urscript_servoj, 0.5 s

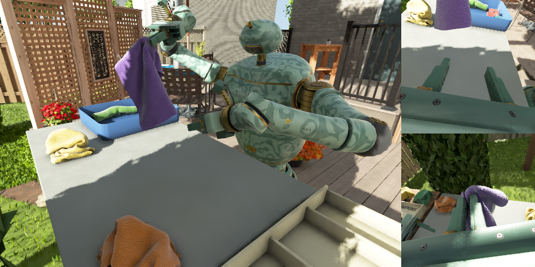R joints 143 38 -83 107 -132 76 36, 615 -79 1212, 86 37 -34, 40 -92 1, 9. L joints 101 53 -71 94 160 -73 139, 579 129 991, 0 -91 -41, -100 2 -4, 60. Torso joints 151. Base. Camera 975 620 1232, -58 -72 -39, -78 62 1
servoj([2.5001, 0.6680, -1.4423, 1.8644, -2.2954, 1.3225, 0.6208]) # right
rq_move(235) # right
servoj([1.7685, 0.9263, -1.2375, 1.6340, 2.7895, -1.2743, 2.4304]) # left
rq_move(116) # left
set_torso([0.151])
set_base([0.000, 0.000, 0.0000])

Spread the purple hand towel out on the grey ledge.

servoj([2.4980, 0.6701, -1.4417, 1.8660, -2.2949, 1.3197, 0.6203]) # right
rq_move(238) # right
servoj([1.7713, 0.9098, -1.2330, 1.6348, 2.7800, -1.2446, 2.4412]) # left
set_base([0.000, 0.000, 0.0001])
